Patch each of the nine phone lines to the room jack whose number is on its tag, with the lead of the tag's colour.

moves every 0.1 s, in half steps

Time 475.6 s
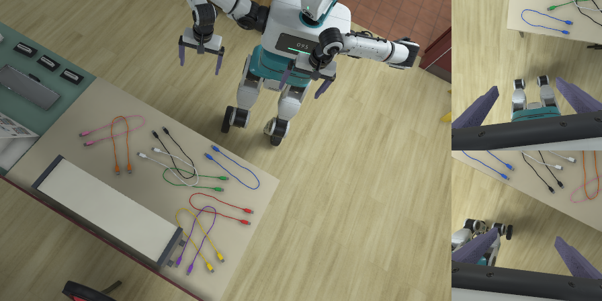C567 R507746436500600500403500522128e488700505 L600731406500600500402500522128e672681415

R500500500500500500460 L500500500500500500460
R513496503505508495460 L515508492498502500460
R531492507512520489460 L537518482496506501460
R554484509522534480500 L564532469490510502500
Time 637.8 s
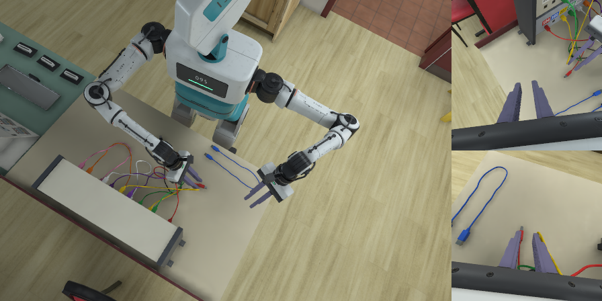C567 R511816337553582477463497407026e418745396 L556770308458586472445500583024e642734372

R533534516505492495500
R533554514505496495500
R535562516505496495500
R540560519507494494500
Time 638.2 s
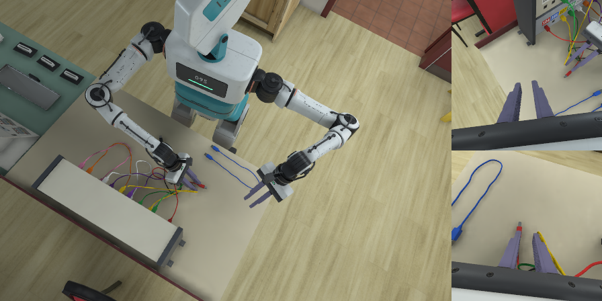C567 R510823335552581473459496409026e418748397 L556770309458586472445500584024e642734372

R543546522
R545532524509488496474
R548526527
hold
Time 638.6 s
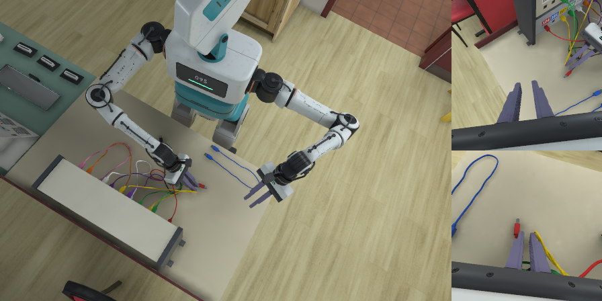C567 R509825335551581471457495410002e418749397 L556770309458586472445500584024e642734372

hold
hold
hold
R557526529511486493524
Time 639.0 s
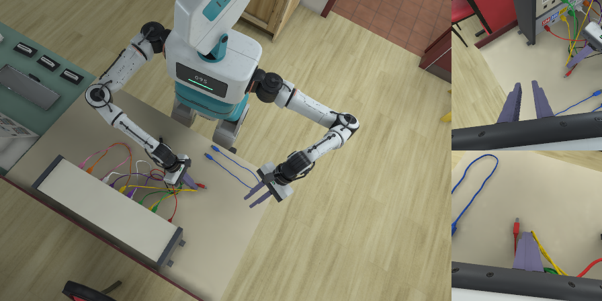C567 R508825335551581472458495410000e418749397 L556770309458586472445500583024e642734372

R557524529
hold
hold
hold
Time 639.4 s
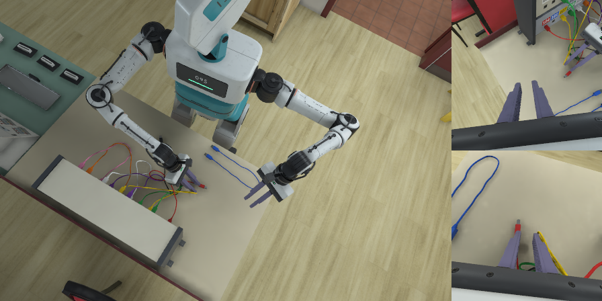C567 R510825335551581472458495410027e418749397 L556770309458586472445500583024e642734372

R548520527
R548502527
R548484525
R545476522
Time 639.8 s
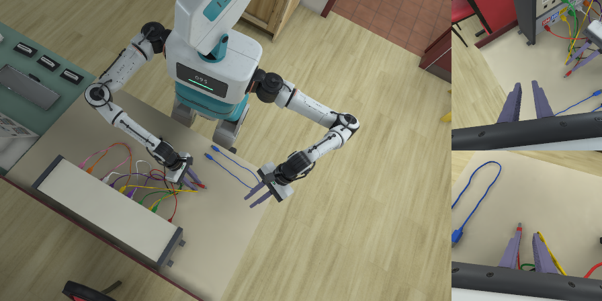C567 R511820336552581473458496409026e418748397 L556770309458586472445500583024e642734372

R540476521e514490488
R528488513e512496491
R498492499 L498500500
L494500501
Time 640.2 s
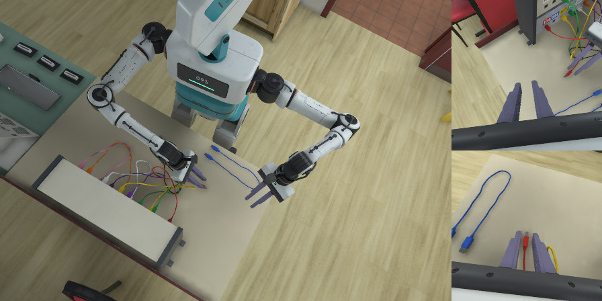C567 R516818338555581478463500407024e420746395 L557770308458586472445500583024e642734372

R496500499
R498500500500500500500
hold
R500502500 L502500500
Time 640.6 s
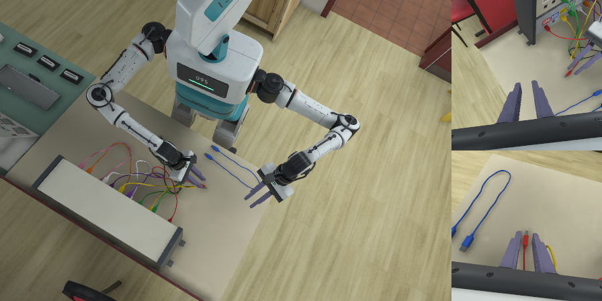C567 R516818338555581478463500407024e419746396 L556770308458586472445500583024e641734372

hold
R502500500
hold
R500498498
hold
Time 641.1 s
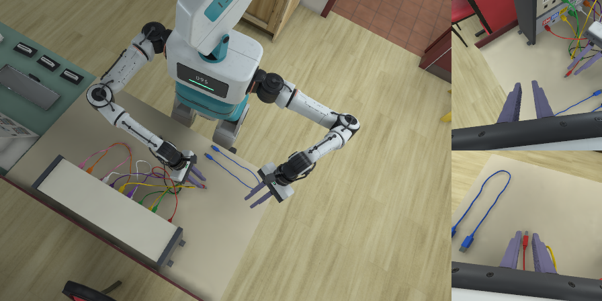C567 R516818338555581478463500407024e419746396 L557770308458586472445500583024e642733372

R500500500
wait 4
R500502500
hold
hold
hold
R500522500
